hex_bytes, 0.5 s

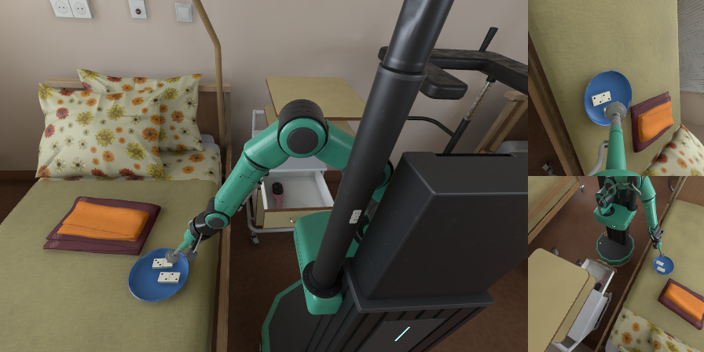R -244 750 478, -58 82 3, -82 -58 6, 40. Camera 904, 4 64 76, 100 -6 0

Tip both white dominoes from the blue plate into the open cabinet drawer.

95E779AF1AEF89C493000
